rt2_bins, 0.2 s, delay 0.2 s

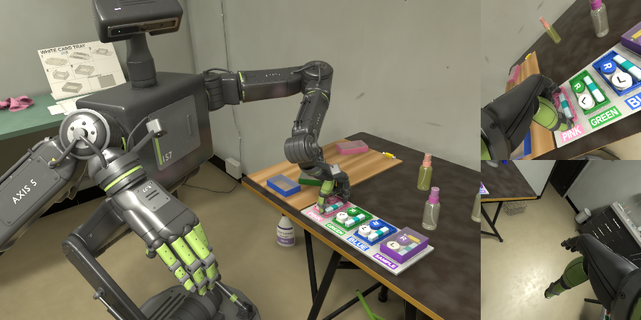R 381 -328 248, 0 0 -100, 100 0 0, 96, tips 15 -12 123, 21 106 124, 4 106 125, -13 107 122, -28 104 102. L 421 228 33, 0 0 -100, -43 -90 0, 47, tips 15 -4 125, 15 -89 126, 6 -44 73, -10 -40 63, -22 -39 58. Base. Camera 709 -628 620, -51 74 -44, 84 53 -8

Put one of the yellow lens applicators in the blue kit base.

0 128 128 128 128 128 128 0 128 128 128 128 128 128 128 128 128 128 128 128 128 128 128 127 130 136 128 128 128 132 128 128 128 128 129 128 128 128 128 128 128 129 128 128 128 128 128 128
